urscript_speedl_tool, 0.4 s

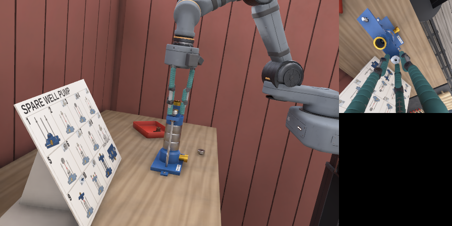R 41 196 903, 0 100 0, 100 0 -2, 36. Base. Camera 410, 3 23 97, 99 -13 0

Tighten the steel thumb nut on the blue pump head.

speedl(in_tool([0.000, 0.000, 0.000, 0.00, 0.01, -1.26]), a=5)
rq_move(210)
set_base([0.000, 0.000, 0.000])
